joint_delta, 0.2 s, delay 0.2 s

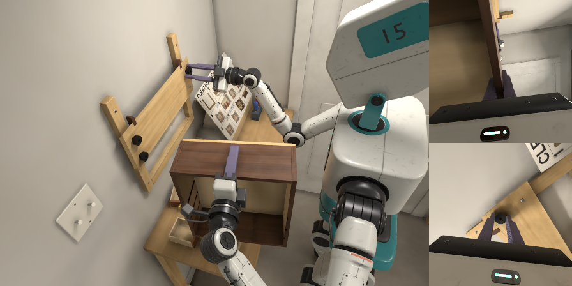R joints 46 -10 0 100 -3 -56 132, 724 -165 476, 100 9 1, -6 73 -68, 31. L joints -3 72 28 120 153 -57 38, 376 203 494, 26 -97 0, 0 0 100, 12. Torso joints 393. Base. Camera 156 656 1040, 37 -60 -70, -90 -42 -11

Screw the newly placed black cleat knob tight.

R499474524503500493644493 L499497503502502502500488 T502
